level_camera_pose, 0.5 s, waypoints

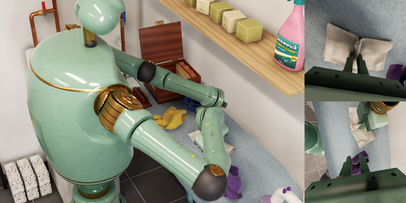R 199 1017 1150, 13 91 40, 82 -33 47, 23. L 211 1119 1307, 1 100 -1, 55 -2 -83, 13. Base. Camera 2016, -1 58 82, 100 1 0
R550754538513591540582467547023 L553780577501600499555498417013 B500500500

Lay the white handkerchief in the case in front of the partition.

L553778577501600499555498416006
